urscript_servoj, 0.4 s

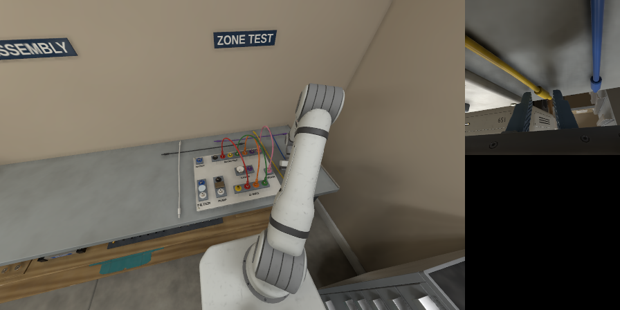R joints 33 44 105 -12 76 -9, 351 -243 20, -68 21 -70, -29 -96 0, 28. Torso joints 462. Base. Head -13 46. Camera 2 132 675, 68 -16 -72, -22 -97 0
servoj([0.5793, 0.7651, 1.8305, -0.2066, 1.3194, -0.1511])
rq_move(190)
set_torso([0.462])
set_base([0.000, 0.000, 0.0000])
set_head([-0.2252, 0.8018])

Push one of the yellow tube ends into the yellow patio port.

servoj([0.5809, 0.7737, 1.8362, -0.2074, 1.3002, -0.1496])
